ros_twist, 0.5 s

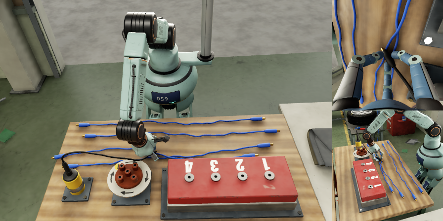R 459 -44 34, -35 16 -92, 84 -38 -38, 22, tips 0 -19 147, 16 10 147, -16 9 147. Base. Camera 1177 102 960, -72 -7 -69, -3 100 -7

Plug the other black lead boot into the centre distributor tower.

twist: {linear: {x: 0.000, y: 0.000, z: -0.002}, angular: {x: 0.00, y: 0.00, z: 0.00}}
gripper: {position: 0.001}
thumb: {thumb_x: 0.000, thumb_y: 0.015, thumb_z: -0.006}
index: {index_x: -0.020, index_y: -0.012, index_z: -0.010}
middle: {middle_x: 0.020, middle_y: -0.010, middle_z: -0.010}
cmd_vel: {linear: {x: 0.000, y: 0.000}, angular: {z: 0.000}}
